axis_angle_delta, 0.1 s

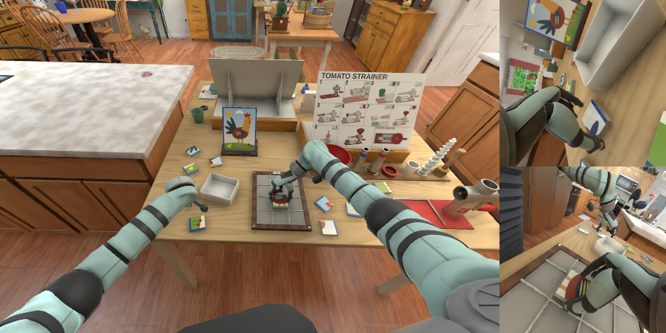R 482 -229 37, -33 10 -94, 26 97 1, 33, tips 13 7 105, 13 67 105, 5 38 52. L 577 101 24, 11 35 -93, -95 30 0, 44, tips 13 -1 105, 13 -79 106, 5 -37 62. Base. Camera 104 -20 645, 67 -17 -72, -23 -97 1

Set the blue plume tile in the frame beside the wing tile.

right position: -0.1 0.1 -0.6; rotation: -0.07 -0.70 0.71 0.5; gripper: 1.8; thumb: 0.0 1.2 -0.1; index: 0.1 -1.1 -0.2; middle: 0.0 0.0 0.0
left position: 0.0 0.0 -0.9; rotation: -0.81 -0.45 -0.36 0.1; gripper: 2.8; thumb: 0.0 -1.2 0.0; index: 0.0 1.1 0.0; middle: 0.0 0.0 0.0
